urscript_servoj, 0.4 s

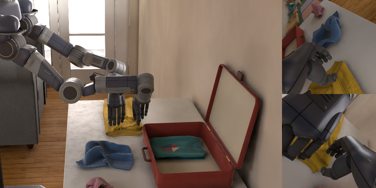R joints 12 59 -8 35 43 -99 -97, 598 -189 66, 0 0 -100, -6 100 0, 40, tips 15 19 125, 21 75 126, 4 74 125, -12 76 122, -27 77 109. L joints -13 61 -59 48 75 -64 -47, 488 -190 67, 0 -1 -100, 6 100 -1, 41, tips 15 -19 124, 21 -74 126, 4 -75 125, -13 -75 122, -28 -78 109. Torso joints 550. Base. Camera 420 -1970 858, 10 93 -35, 99 -10 2
servoj([0.2077, 1.0221, -0.1313, 0.6151, 0.7511, -1.7286, -1.6878]) # right
rq_move(147) # right
set_thumb([0.015, 0.019, 0.125]) # right
set_index([0.021, 0.075, 0.126]) # right
set_middle([0.004, 0.074, 0.125]) # right
set_ring([-0.012, 0.076, 0.122]) # right
set_little([-0.027, 0.077, 0.109]) # right
servoj([-0.2188, 1.0679, -1.0306, 0.8420, 1.3132, -1.1085, -0.8273]) # left
rq_move(147) # left
set_thumb([0.015, -0.019, 0.124]) # left
set_index([0.021, -0.074, 0.126]) # left
set_middle([0.004, -0.075, 0.125]) # left
set_ring([-0.013, -0.075, 0.122]) # left
set_little([-0.028, -0.078, 0.109]) # left
set_torso([0.550])
set_base([0.000, 0.000, 0.0000])

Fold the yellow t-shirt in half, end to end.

servoj([0.2070, 1.0248, -0.1257, 0.5371, 0.7574, -1.6823, -1.7376]) # right
rq_move(148) # right
set_ring([-0.013, 0.076, 0.122]) # right
set_little([-0.027, 0.078, 0.109]) # right
servoj([-0.2259, 1.0510, -1.0633, 0.8162, 1.3209, -1.0760, -0.8409]) # left
set_index([0.021, -0.075, 0.126]) # left
set_torso([0.551])
